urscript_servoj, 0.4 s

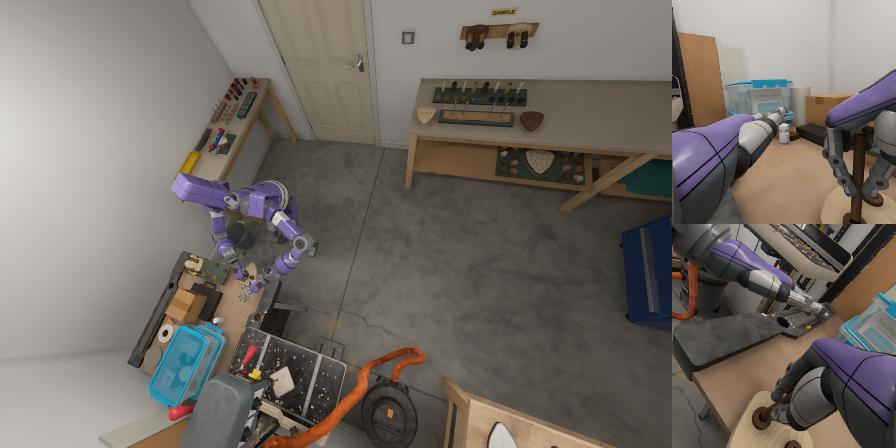R joints 65 12 -54 113 17 -94 40, 465 55 89, 0 0 -100, 93 38 0, 4, tips 15 36 125, 24 54 125, 6 57 126, -10 42 59. L joints 86 66 -88 107 128 -3 -23, 515 130 99, 11 -65 -75, -89 28 -37, 30, tips 56 -104 74, 27 -144 97, 4 -153 102, -18 -144 97. Torso joints 418. Base. Camera 472 1034 1553, -31 -30 -90, -29 93 -21
servoj([1.1274, 0.2089, -0.9432, 1.9794, 0.2884, -1.6418, 0.6995]) # right
rq_move(243) # right
set_thumb([0.015, 0.036, 0.125]) # right
set_index([0.024, 0.054, 0.125]) # right
set_middle([0.006, 0.057, 0.126]) # right
set_ring([-0.010, 0.042, 0.059]) # right
servoj([1.5041, 1.1464, -1.5324, 1.8707, 2.2260, -0.0560, -0.4077]) # left
rq_move(176) # left
set_thumb([0.056, -0.104, 0.074]) # left
set_index([0.027, -0.144, 0.097]) # left
set_middle([0.004, -0.153, 0.102]) # left
set_ring([-0.018, -0.144, 0.097]) # left
set_torso([0.418])
set_base([0.000, 0.000, 0.0000])

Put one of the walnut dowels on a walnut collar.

servoj([1.1086, 0.2132, -0.9546, 1.9613, 0.2711, -1.6085, 0.6993]) # right
rq_move(255) # right
set_thumb([0.016, 0.042, 0.123]) # right
set_index([0.023, 0.053, 0.125]) # right
set_middle([0.006, 0.052, 0.124]) # right
rq_move(175) # left
set_index([0.026, -0.143, 0.097]) # left
set_ring([-0.018, -0.145, 0.097]) # left
